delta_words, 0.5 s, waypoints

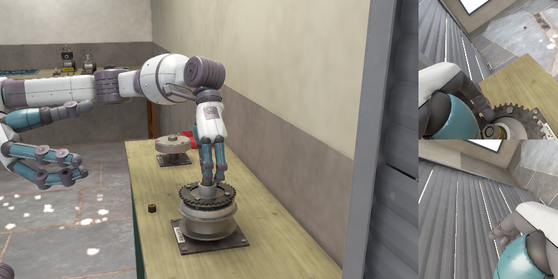R -210 183 630, 99 -11 7, 11 41 -91, 119, tips 21 -14 152, 30 130 154, 6 130 155. L -5 373 934, -1 100 0, -26 0 97, 32, tips 21 -32 153, 30 -85 154, 6 -84 154. Base. Camera 541, 0 30 96, 100 1 0

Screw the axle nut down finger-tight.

R left 1 up 1t500500500i500500500m500500500 L left 1 away 3 ccw 43t500500500i500500500m500501499 B500500500
